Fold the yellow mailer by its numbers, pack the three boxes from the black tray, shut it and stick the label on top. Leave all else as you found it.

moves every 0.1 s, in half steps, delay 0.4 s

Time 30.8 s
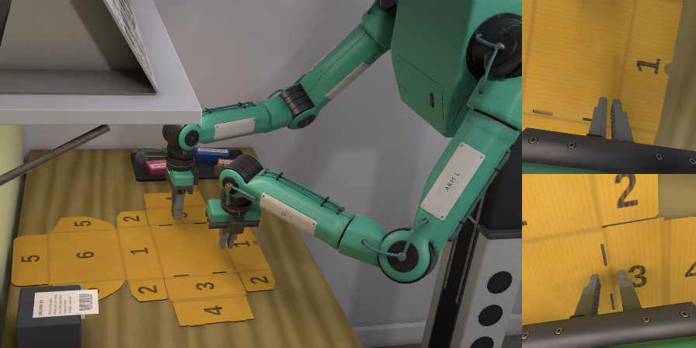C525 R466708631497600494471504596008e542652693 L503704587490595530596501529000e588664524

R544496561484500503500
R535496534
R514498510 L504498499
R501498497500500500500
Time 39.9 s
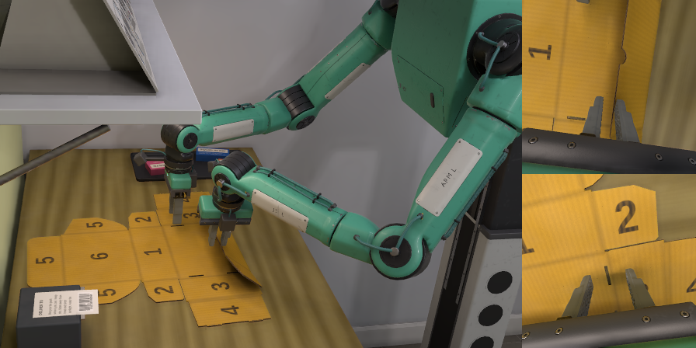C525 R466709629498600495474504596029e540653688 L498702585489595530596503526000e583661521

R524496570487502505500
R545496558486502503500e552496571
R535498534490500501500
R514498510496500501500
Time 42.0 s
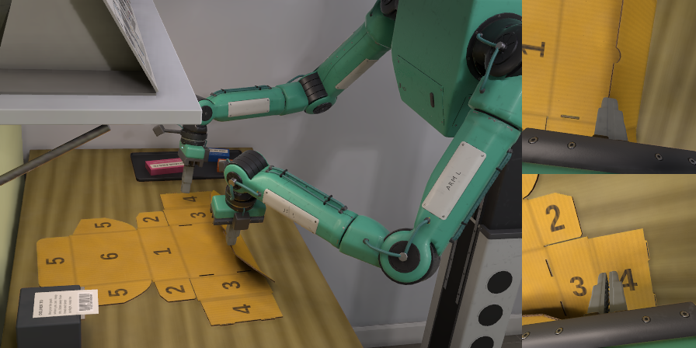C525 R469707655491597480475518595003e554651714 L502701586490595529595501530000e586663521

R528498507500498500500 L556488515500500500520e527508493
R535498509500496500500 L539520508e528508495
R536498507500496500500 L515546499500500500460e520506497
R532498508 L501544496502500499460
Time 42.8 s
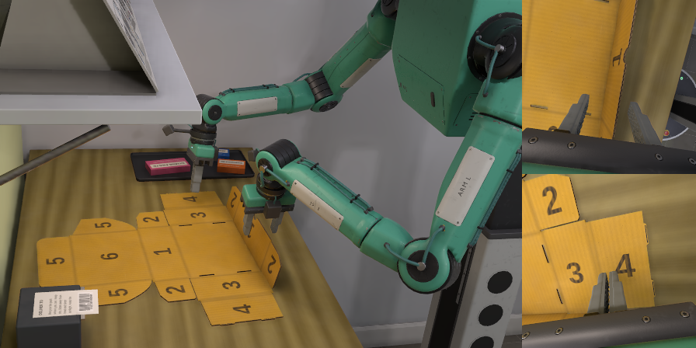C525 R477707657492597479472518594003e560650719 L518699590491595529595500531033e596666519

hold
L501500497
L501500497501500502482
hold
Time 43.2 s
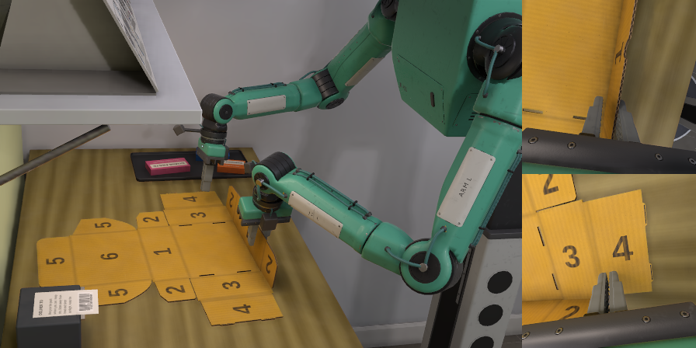C525 R483707659492598479470518594003e565650723 L516704590491595530595499531018e596666520

L502498499
hold
hold
hold
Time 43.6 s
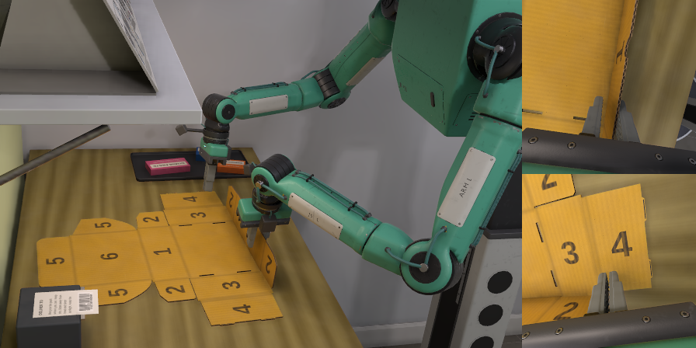C525 R483707659492598479471518594003e564650723 L516705590490595530595500531018e596666520

hold
hold
hold
hold
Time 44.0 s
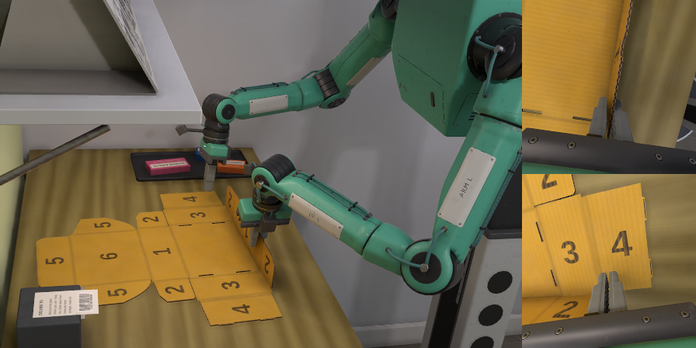C525 R484707659492598479471518594003e565650723 L516704590490595530595500531002e596666520

hold
hold
R503496497
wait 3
R535498509 L502504499
R568498519 L502510499
R582500525
R575500514503500501500
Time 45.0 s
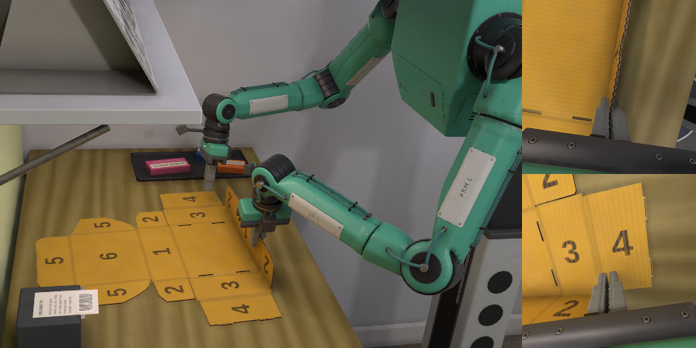C525 R484707659492598479471518594003e564650723 L516704590490595530595500531002e596666520

R548500475512500504500
R519498432521500506500
R473498421516500505500
R439498426507500502500
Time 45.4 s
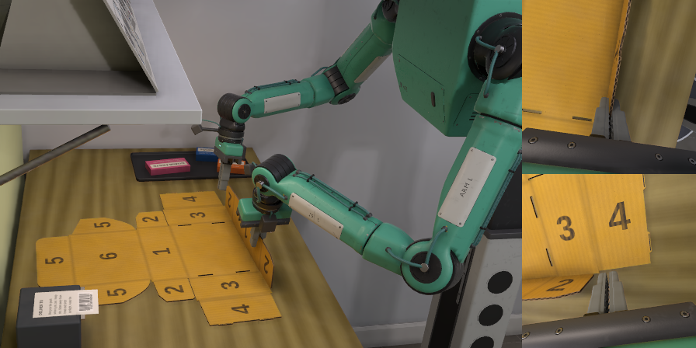C525 R497706663492598480470517594003e576647732 L516704590490595530595501531002e596666520

R437498427501500497500
R452498417496498493500 L504512499
R486496410492498488500
R521496406488498483500 L504512499500502500500
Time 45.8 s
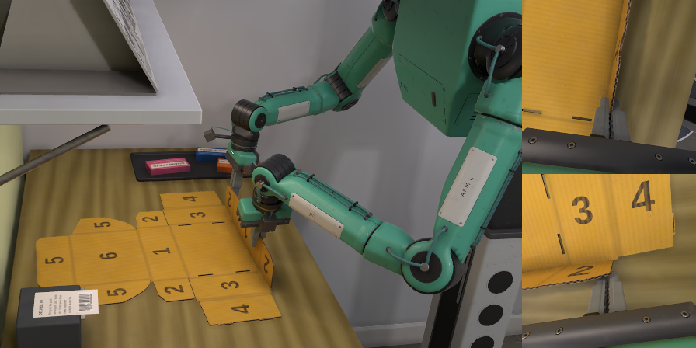C525 R497707650488599490470506595003e567654718 L516704590490595530595500531002e596666520

R556496424487498481500
R573498447490498482500
R552498474494498489500
R517492494
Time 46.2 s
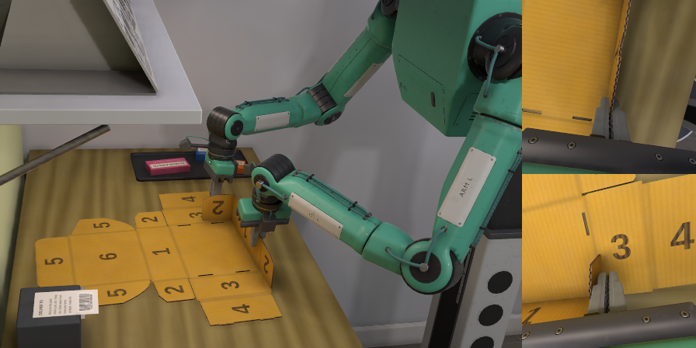C525 R490707632496599486470512595003e558658702 L516704590490595530595500531002e596666520

R490458508
R473424520
R451434530510500503500
R428462535516500505540
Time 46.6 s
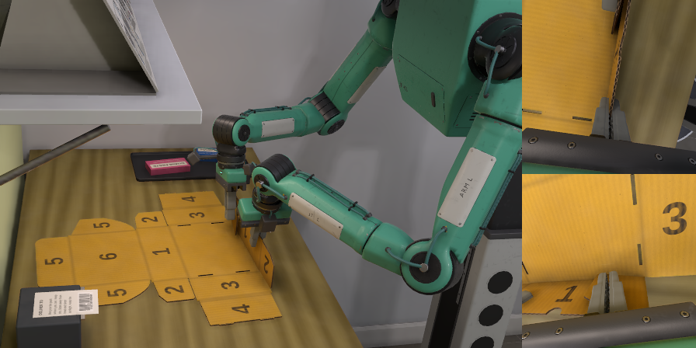C525 R501706622506598480470521593003e561661700 L516704590490595530595501530002e596666520

R414488538518500504540
R407502538516500505540
R409518531512500504540
R412532522508500504540
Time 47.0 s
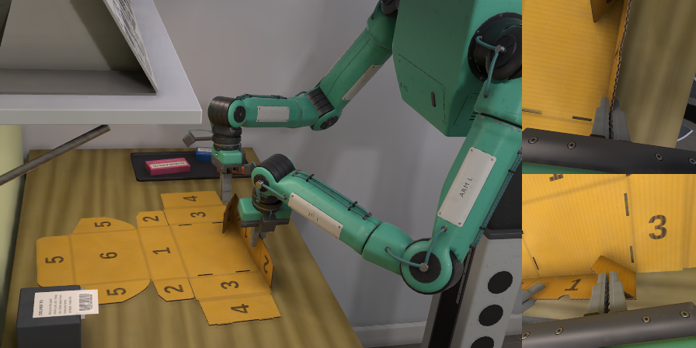C525 R493694627505599484470516594003e552656700 L516704590490595529595500530002e596666520

R416546508501500502538
R421558498496500501500
R422562493496500499500
R426562494496500499500
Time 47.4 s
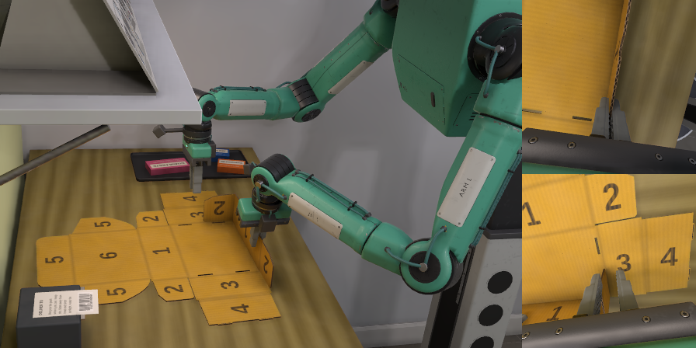C525 R472697635502600495470505595043e541650696 L516704590491595529595500530002e596666520

R458550493
R487536494499500503500
R501518496
hold
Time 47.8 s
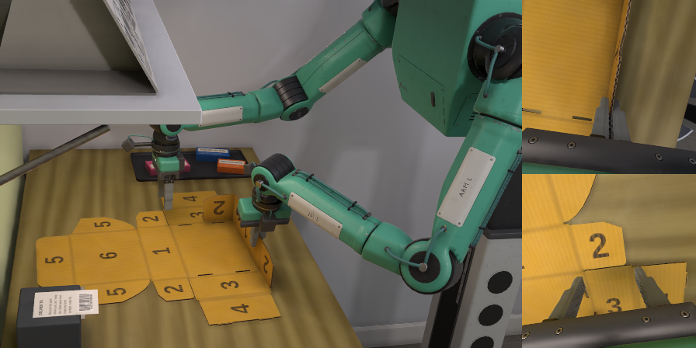C525 R454709635503600493470508595070e531646684 L516704590491595529595500530002e596666520

R504508499
hold
R503506497
R506504492
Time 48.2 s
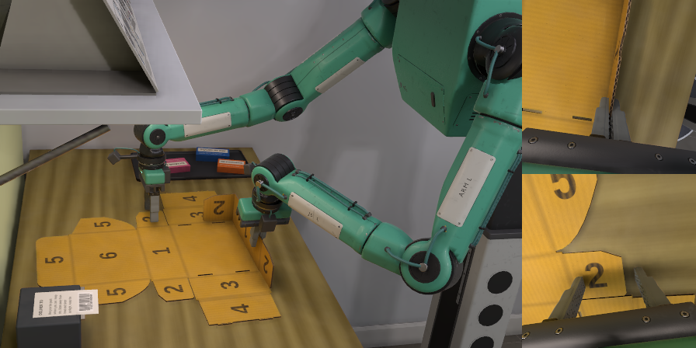C525 R450715635502600492470508595070e530646681 L516704590490595529595501530002e596666520

R507500485
R512500475
R513500470
R510500480
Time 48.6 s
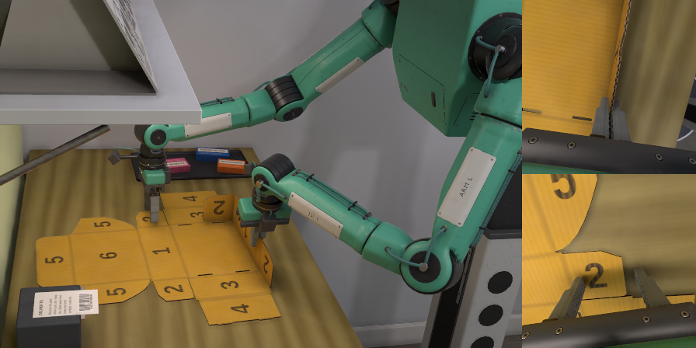C525 R450715635502600493470507595070e531646681 L516704590490595529595500530002e596666520

R507498489
R508492491
R508484491
R509470489
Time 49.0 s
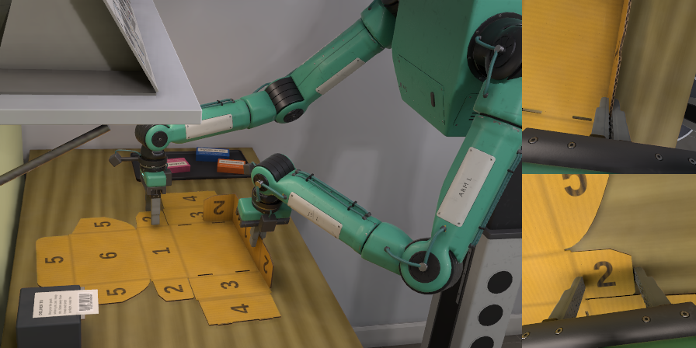C525 R451715631502600493470508595071e531647679 L516704590491595529595500531002e596666520

R509462484
R511458477
R514460472
R517462463
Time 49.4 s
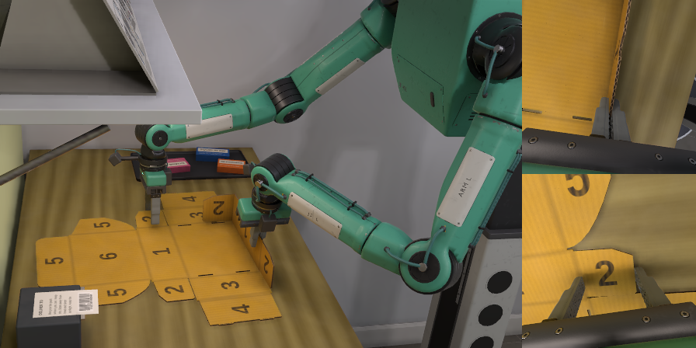C525 R451713631502600493470508595070e531647680 L516704590491595529595500531002e596666520

R521462450
R524472441
R524486441499500496470
R518512460505500490500
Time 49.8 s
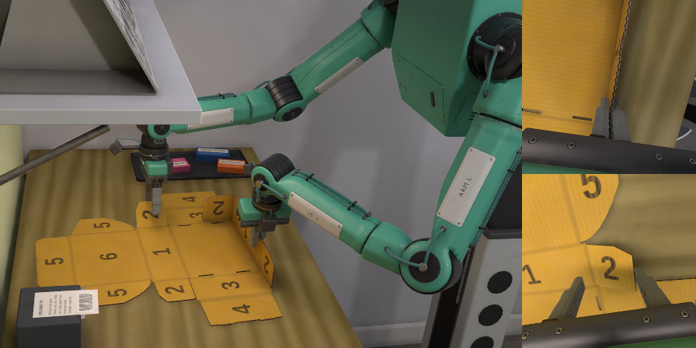C525 R452704627502600493470507595071e530646680 L516704590491595529595500531002e596666520

R510536486511500482460
R501548521514500478468
R495552546514500480500
R494548544510500486500
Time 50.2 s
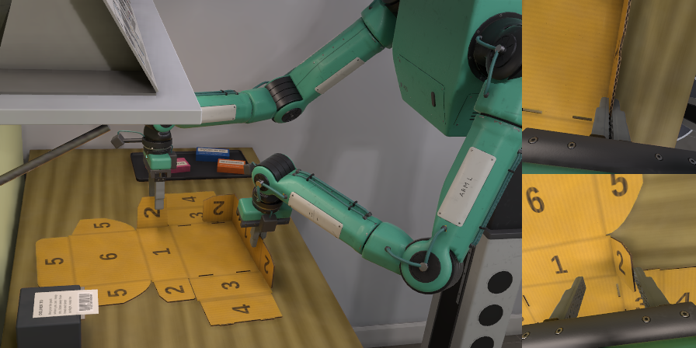C525 R456696616502600494470506595046e528645673 L516704590490595528595501531002e596666520

hold
hold
hold
hold
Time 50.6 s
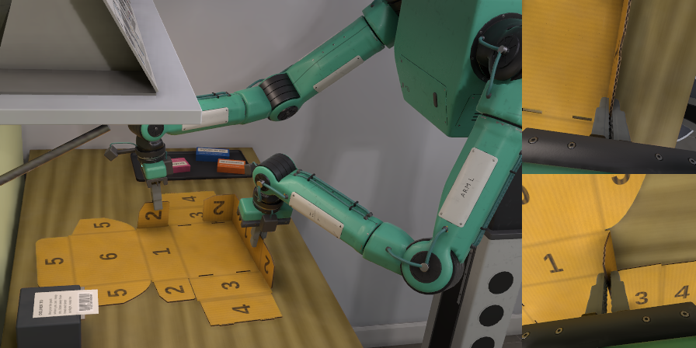C525 R455704621516599505470500596007e524641668 L516704590491595529595499531002e595666520

hold
R500500500
R500500500
R500498500
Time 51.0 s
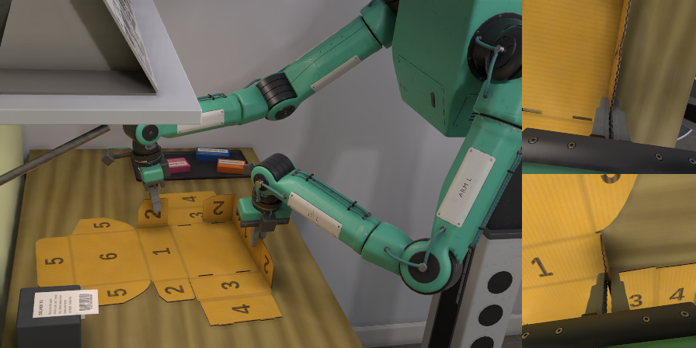C525 R455704621517598505470500595007e524641668 L516704590491595529595500531002e596666520

hold
hold
R502498499500500500497
hold
hold
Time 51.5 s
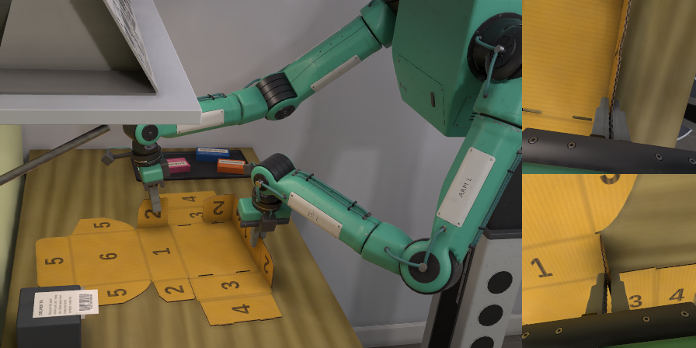C525 R455704622517598505470500595007e524641668 L516704590491595529595500531002e596666520

R499500503
R501500502501500504500
R505496502497500516500
R512492504491500530500
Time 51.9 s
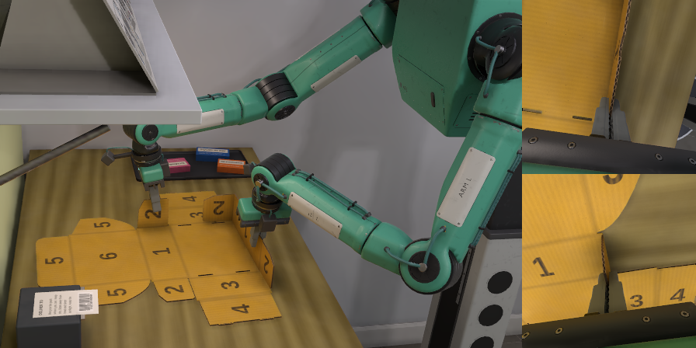C525 R455704621517598504470501595002e524641668 L516704590491595529595500531002e596666520

R517492507490500537500
R519494506490500537500e549534570
R519496506489498536500
R521498506488498534500
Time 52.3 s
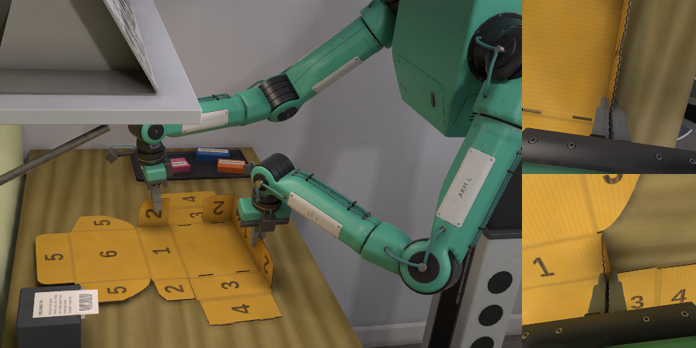C525 R456703621506600501470500595002e529645675 L516704590491595529595500531002e595666520

R530500509493500523500
R541504509498502513500
R547510501508512504500
R552518493515522495500
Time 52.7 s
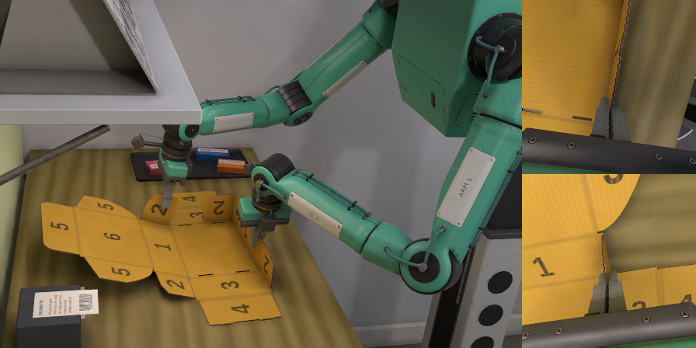C525 R460701623479597493470500595002e540652689 L516704590491595529595500530002e595666520

R557526487513530487500
R558534484505532484500
R554542486495528485507
R552552486483526489500
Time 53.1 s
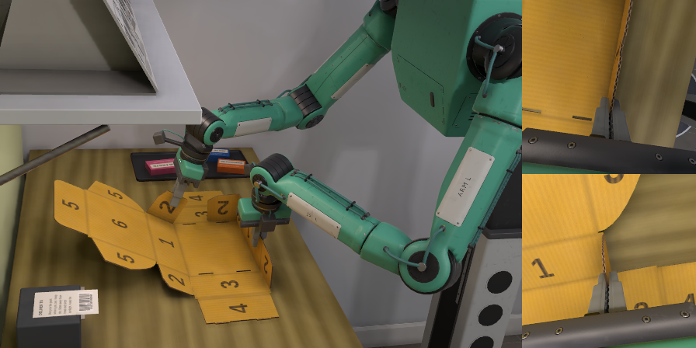C525 R466701625468595501481492598003e546656692 L517704590494595530596498527002e595666520

R551558489478516497507
R540562495476508504507
R530568500482506496507
R516574503487504487507
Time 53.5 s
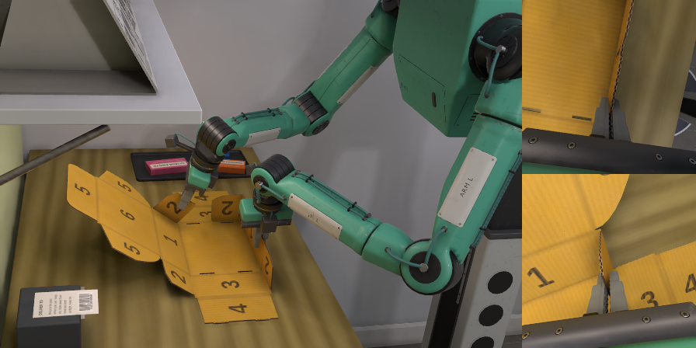C525 R471702623462592510500489599007e551659689 L518704589494595530597498526002e595666519

R505578502492502484507
R498582507
R489576512496498482507
hold
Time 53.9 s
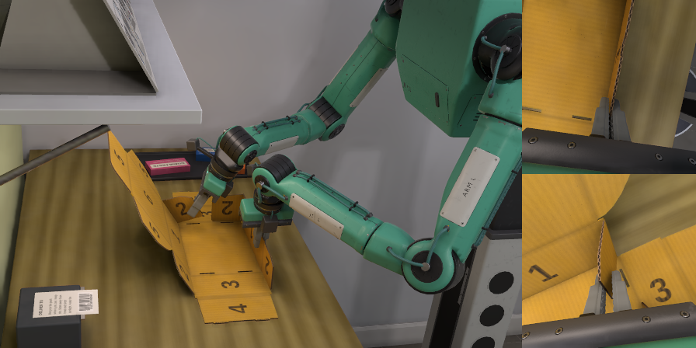C525 R477706622453588504504498600010e559663692 L518704589492595530597500526002e595666520

R481530506496500493497
hold
R499514503497498499497
hold
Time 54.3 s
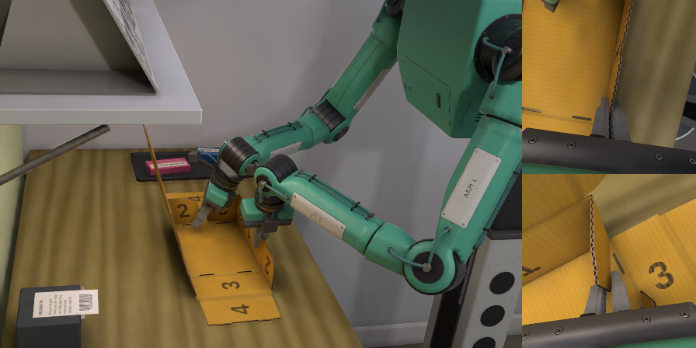C525 R477714623459591503504498600009e560663691 L517704590493595530596498530002e595666520

R499514503498500501500
hold
hold
R500500500500500500500 L500500500500500500500
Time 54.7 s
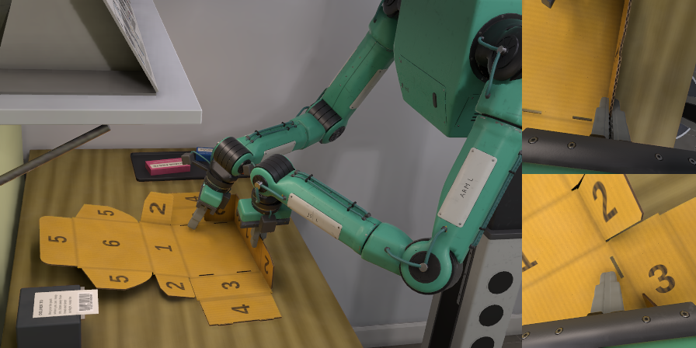C525 R477714623460592502504499600000e559663691 L516704590492595530595498530002e595666520

hold
hold
hold
hold
R503474501500476494530
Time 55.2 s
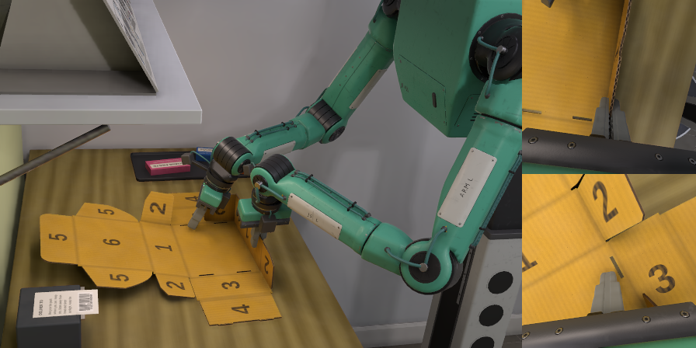C525 R476714623461592502504499600000e559663691 L516704590493595530596498530002e595666520

R499448503500456487540
R491440510499456479540
R484446520498464471534
R468456536498478458500
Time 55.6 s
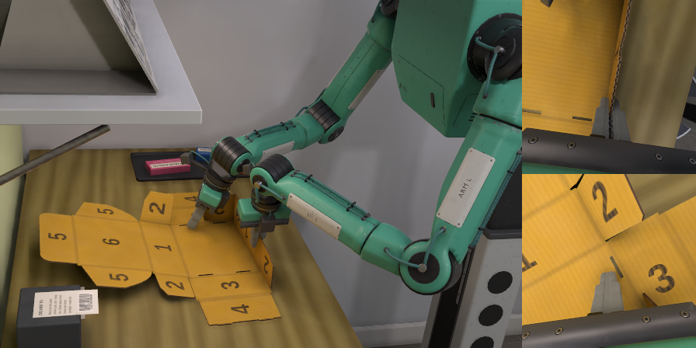C525 R477714622461592501502499600000e558662693 L516704590492595530595499530002e595666520

R457468547500490449500
R447484537500494445500
R444500521503494446500
R458514502504494456500 L502500499
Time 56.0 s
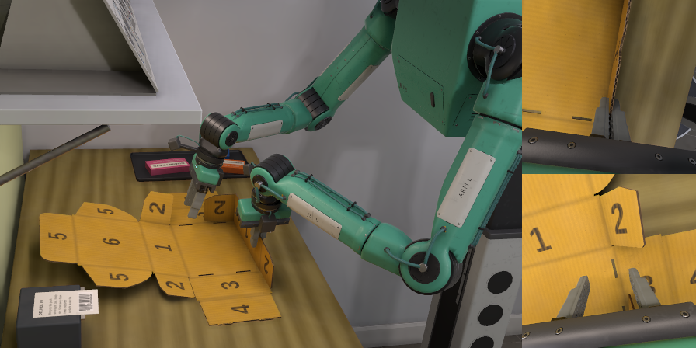C525 R473702626480598491472503596060e546654697 L516704590492595530595499530002e596666520

R471524491505496465500
R479530488506496468500
R491518480507496478500
R508504461510498492500
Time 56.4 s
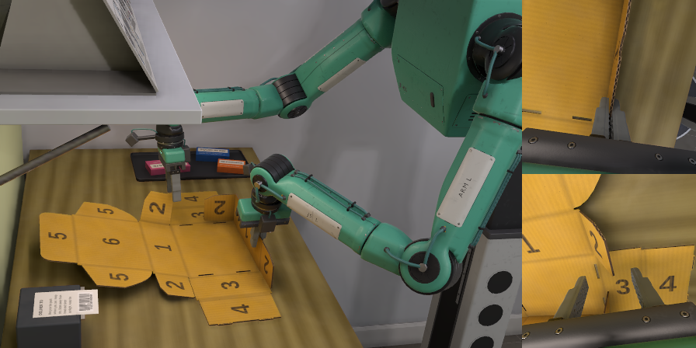C525 R461700633520597491471515595060e528643684 L516704590492595530595498530002e596666520

R522496452514500504480
R524492452520500508500
R516494473522500507460
R503496503515500506460
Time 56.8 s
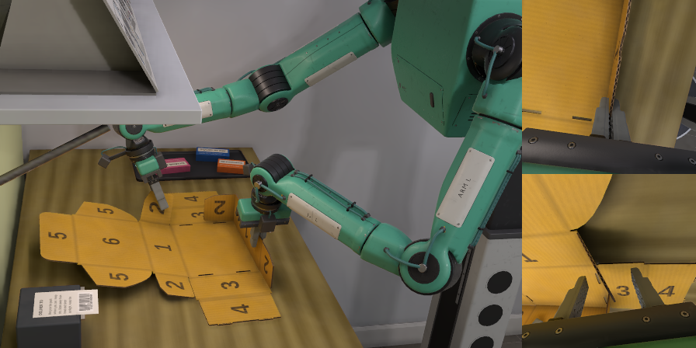C525 R458705629540591496471517594060e519636667 L516704590492595530595498530002e596666520

R496500520508502504460
R499500515
R503500503500500500468
hold
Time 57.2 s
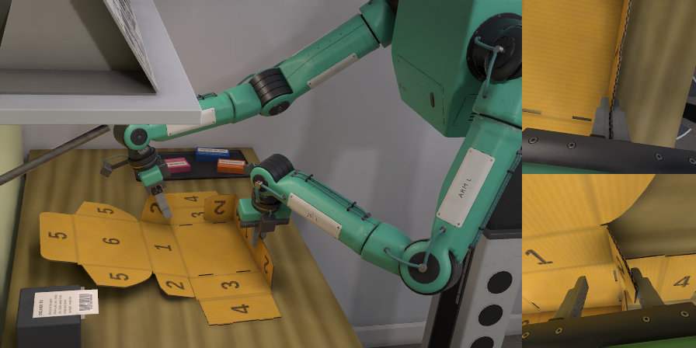C525 R461704621536593509471502596060e520637663 L516704590492595530596499530002e596666520

hold
hold
hold
hold
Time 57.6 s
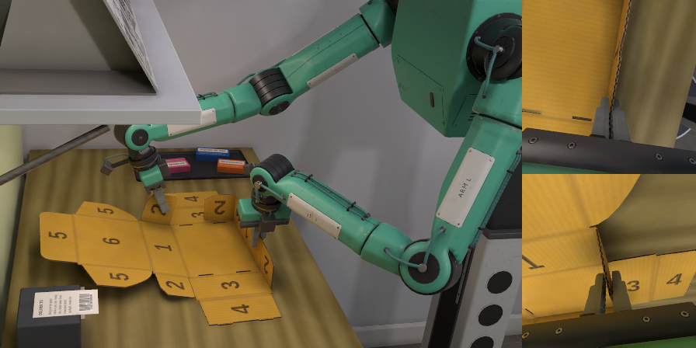C525 R460704624535593510471500596007e520637664 L516704590492595530595499530002e596666520

hold
R503496501
hold
hold
R504498501
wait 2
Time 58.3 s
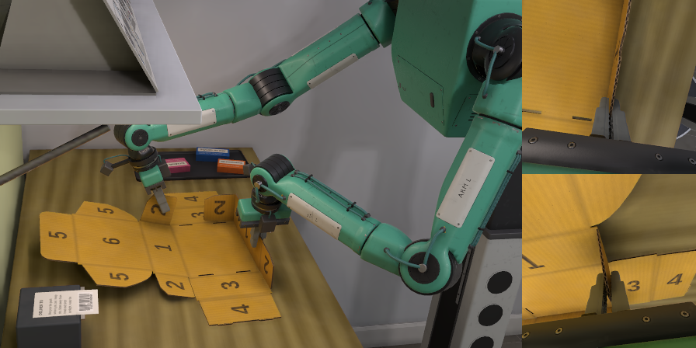C525 R460704624535593510471500596007e520637664 L516704590492595530595499530002e596666520

hold
R502498499500500500497 L502506499500500500505
R506498500 L502510499
R523496505 L502512499
R538496512501500504500
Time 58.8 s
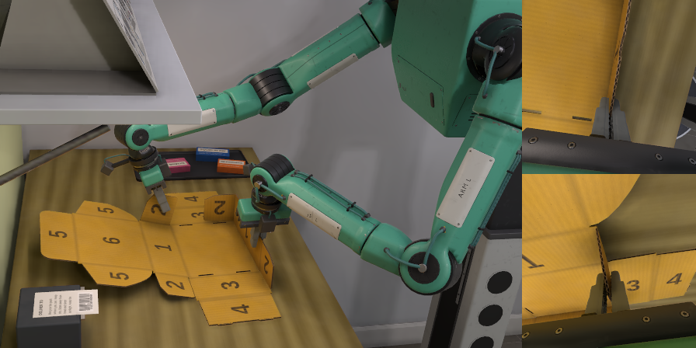C525 R461704624535593510471500596007e520637665 L516704590492595530595499530002e596666520

R544500510498498511500
R542502505494498521500e539536563
R537504496496502525500 L497512499499492503505
R533506491499506522500
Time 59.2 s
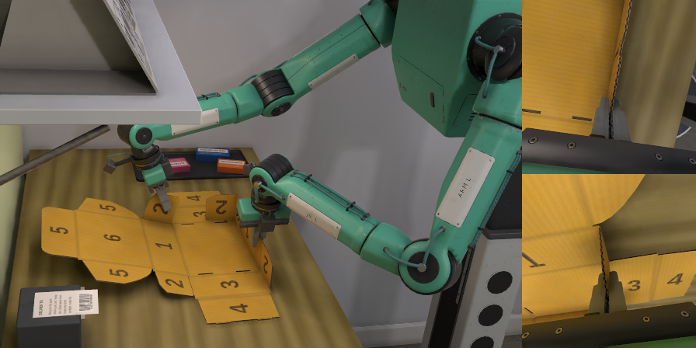C525 R463704625532594510473499596003e523640670 L516704590494595530596498527002e595666520

R530510490501508521500
R530512488501510521500
R530516488498510520500
R529518486496512518500
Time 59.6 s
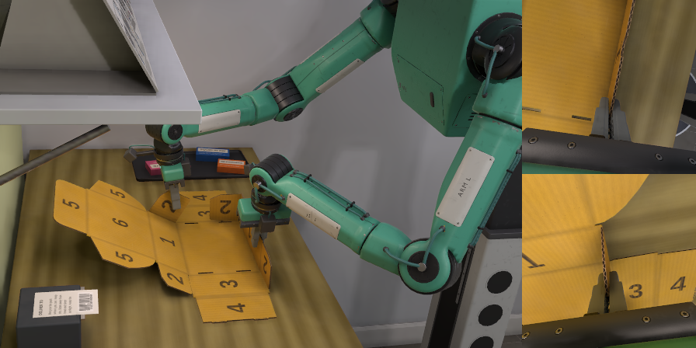C525 R467704626509599508478494597003e532648683 L517704590494595530596498527003e595666520

R527522486496514518500
R526524485494514519500
R524526483491514518500
R522528484487514517500
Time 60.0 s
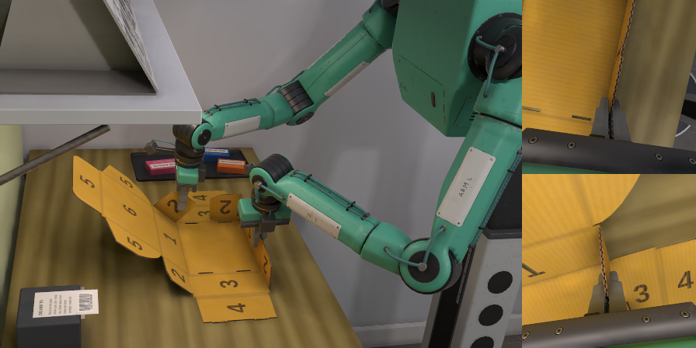C525 R470704626485598510489488599003e540652689 L517704590494595530596498527003e595666520

R521532487483510518500
R519534487481504519500
R517538488479500520500
R517540488478500516500
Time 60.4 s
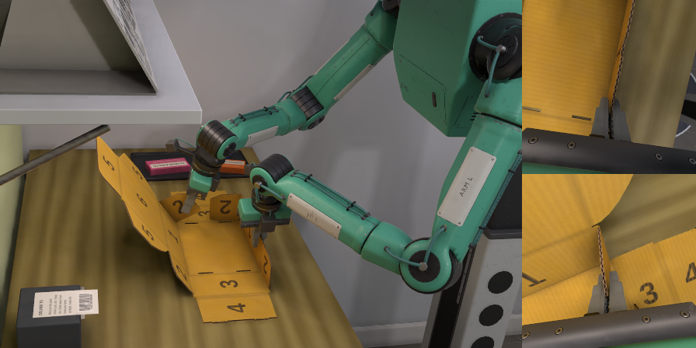C525 R473705625464592513503487599003e547656692 L517704590494595530596498527003e595666520

R517546488480498496500
R516552486483496474500
R518562485484496461500
R522568484484496459505e489498493
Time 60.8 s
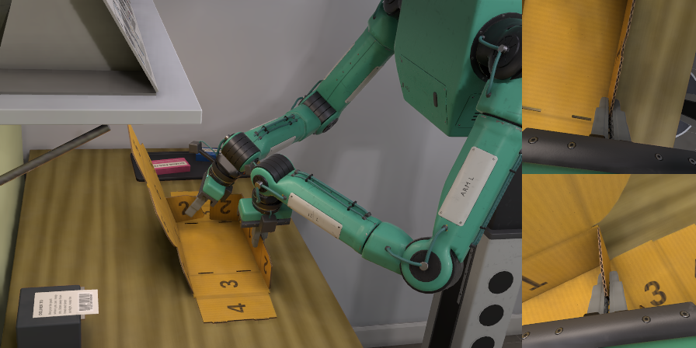C525 R475707625442581510507493600003e557660697 L517704590493595530596499527003e595666520

R519566483484496465500
hold
hold
hold
